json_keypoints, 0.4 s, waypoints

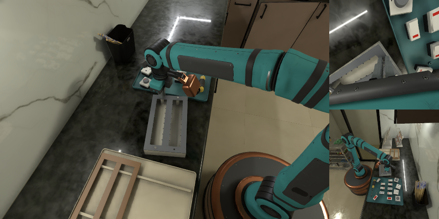R 573 -356 65, 0 0 -100, -39 -92 0, 7. Base. Camera 513 157 692, 6 -57 -82, -100 -6 -3
{"arm": {"points": [572.8, -355.6, 185.4, 577.9, -342.9, 65.4, 567.3, -368.2, 65.4]}, "base": [0.0, 0.0, 0.000]}

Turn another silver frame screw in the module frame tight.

{"arm": {"points": [573.3, -355.2, 186.0, 579.4, -337.0, 66.0, 566.4, -373.2, 66.0]}, "base": [-0.1, -0.1, 0.000]}
